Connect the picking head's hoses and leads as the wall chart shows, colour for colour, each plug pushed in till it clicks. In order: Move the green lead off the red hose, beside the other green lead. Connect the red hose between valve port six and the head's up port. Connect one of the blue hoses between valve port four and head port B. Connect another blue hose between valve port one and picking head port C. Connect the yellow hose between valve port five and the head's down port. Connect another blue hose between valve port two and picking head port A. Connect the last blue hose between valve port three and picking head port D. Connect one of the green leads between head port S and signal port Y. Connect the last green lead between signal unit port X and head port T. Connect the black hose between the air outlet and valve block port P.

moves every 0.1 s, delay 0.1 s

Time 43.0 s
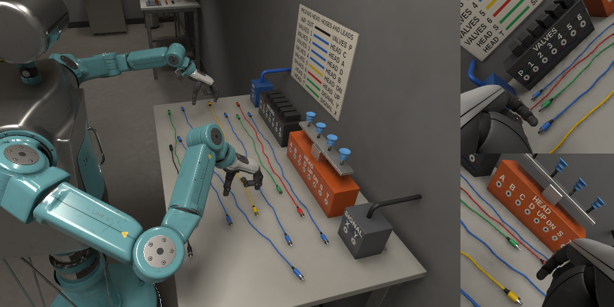C536 R515652419499600500597501525050t515500625i515586621m506544575e469626347 L480652552500600499403499475050t515500625i515414621m506457574e385616553

R542515529t500507492i501489490 L545514511t500493492i501511490
R540513527t500512484i501490496e508491537 L543513511501499499500t500488484i501510496
R535512524t500510485i501491499e506489534 L538512510t500490485i501509499
R531511521t501510489i501495499 L533511509t501490489i501505499
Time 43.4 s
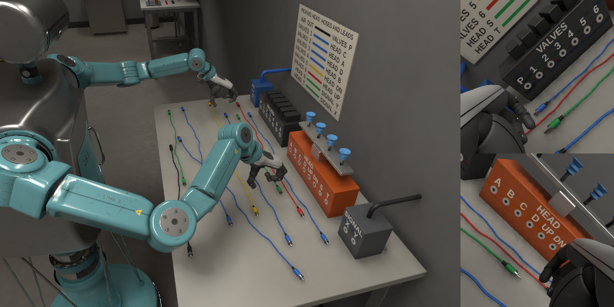C536 R532658431499600500597501525033t516511617i516573608m506544574e473624363 L499658557499600499403499474033t516489617i516427608m506457574e405621545

R525509517t501509496i501495500 L527509508t501491496i501505500
R519508513t501510498i500495500 L521508506t501490498i500505500m500500501
R511505507t501510499i500496500 L513504504t501490499i500504500
Rt500505500i500498499 Lt500495500i500502499
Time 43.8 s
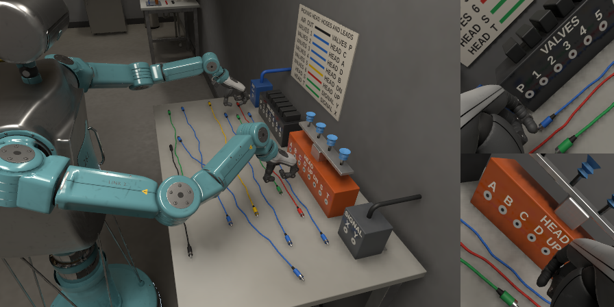C536 R543662439499600500597501525017t517523607i517566608m506544574e474620376 L511662560499600499403499474017t517477607i517434608m506457574e418619538

Rt500503499i501492497m500500498 Lt500497499i501508497m500500498
Rt500497500i500499500m500500501 Lt500503500i500501500m500499500
Rt501502500m500500501 Lt501498500
Rt501505498i501498499m500501500 Lt501495499i501503499m500499500
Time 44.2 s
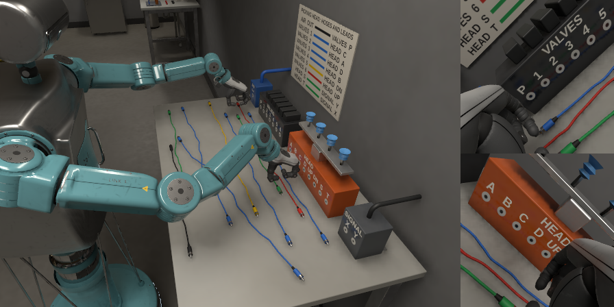C536 R544662439500600500597500525009t517528606i518560606m506543573e474619377 L512662560500600500403500474009t517472606i518440606m506457573e419619537

R500501501t501502500i500501500m500500501 L500502499t500498500i500499500m500500501
R499507505500499500500i499500500m500500501 L501508495i500501500
R498514509t500499501i499502501m500500501 L502514491t500500501i499497501
R497521511t500501501 L503521489
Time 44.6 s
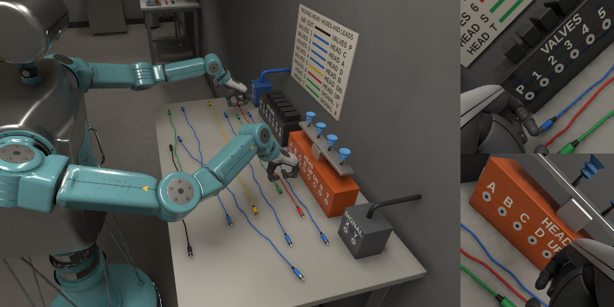C536 R544663440500600500597500526007t518530606i518562607m506543574e473620377 L512664559500600500403500474007t517470606i518438607m506456574e419619537

R497523511 L503524489
R498523510 L502523491
R499520507 L501520494
R499516504 L501516497
